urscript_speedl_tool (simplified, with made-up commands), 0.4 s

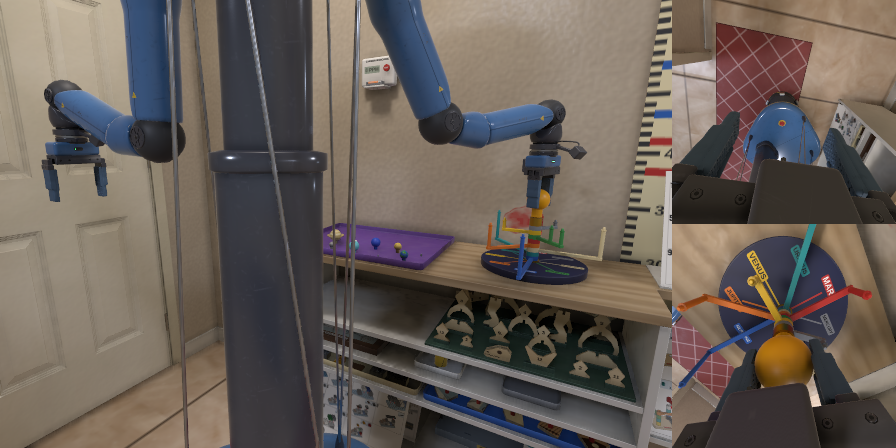R 538 156 974, 0 100 0, 80 0 60, 55. L -625 114 895, -3 100 2, 52 0 85, 94. Base. Camera 339, 0 21 98, 100 1 0

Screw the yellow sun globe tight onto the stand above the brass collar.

right: speedl(in_tool([-0.001, 0.000, 0.000, -0.01, 0.01, 2.23]), a=5)
right: rq_move(123)
left: speedl(in_tool([0.000, 0.000, 0.000, 0.00, 0.00, 0.00]), a=5)
left: rq_move(0)
set_base([0.000, 0.000, 0.000])
